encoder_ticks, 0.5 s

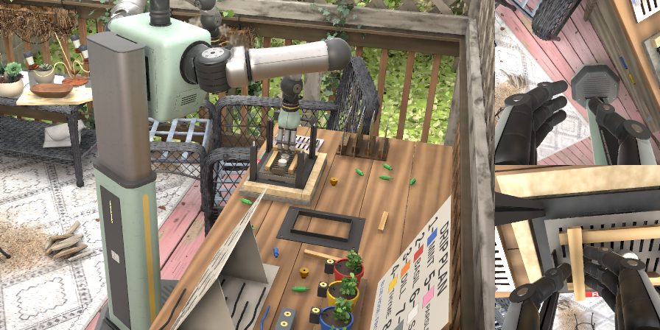R joints 101 40 -118 118 -68 -2 -46, 441 -197 100, -1 0 -100, -85 -52 1, 15, tips 0 -17 144, 23 16 146, 0 16 146, -23 16 146. L joints 127 40 -117 132 -70 19 -99, 401 178 253, 0 0 -100, -13 -99 0, 28, tips 0 24 145, 23 -22 147, 0 -22 147, -23 -22 147. Torso joints 767. Base. Camera -1057 -1582 1113, 60 64 -47, 73 -68 2
3196,2508,701,3392,1279,2022,1524,15,0,-17,144,23,16,146,0,16,146,-23,16,146,3491,2508,717,3554,1248,2264,923,28,0,24,145,23,-22,147,0,-22,147,-23,-22,147,767,0,0,2048

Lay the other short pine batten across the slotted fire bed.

3208,2515,708,3403,1269,2032,1535,23,0,-21,144,23,20,146,0,19,146,-23,18,146,3491,2508,718,3555,1248,2263,924,28,0,24,145,23,-22,147,0,-22,147,-23,-22,147,767,0,0,2048
